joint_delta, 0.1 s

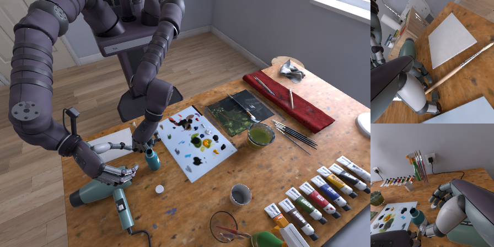R joints 19 72 2 30 44 52 -25, 824 -262 126, 4 78 -63, 100 -5 0, 59, tips 15 5 140, 21 79 141, 4 79 141, -12 79 136, -27 82 121. L joints -11 91 35 45 -46 31 -43, 743 -191 -3, 20 4 -98, -21 98 0, 10, tips 15 -23 122, 16 -61 123, 7 -35 80, -9 -33 70, -22 -32 62. Torso joints 534. Camera 1102 -213 600, -53 27 -80, 47 88 -1

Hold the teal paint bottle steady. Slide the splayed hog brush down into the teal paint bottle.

R500501500498499501501499t500500500i500500500m500500500r500500500l500500500 L501505501496499498497499t500500500i500500500m500500500r500500500l500500500
